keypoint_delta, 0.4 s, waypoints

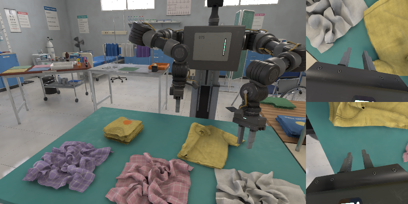R 129 368 823, -1 100 -1, -15 -2 -99, 30. L 369 411 578, -7 98 -19, -37 15 92, 35. Base. Camera 1277, 0 37 93, 100 0 0

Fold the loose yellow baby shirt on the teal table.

R499499507499499502505501502 L500500495500501496506500498 B500500500
